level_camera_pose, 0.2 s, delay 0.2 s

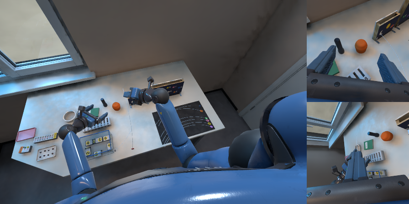R -142 570 415, -76 50 41, 61 77 20, 0. L -338 725 404, 30 51 80, 88 17 -44, 94. Base. Head -16 57. Camera 893, 0 84 54, 100 0 0
R465642354424550541561577520000 L416681351530551580588517456094 B500500500 E500500

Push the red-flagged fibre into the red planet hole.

R457644360421542544552584514000 E501500
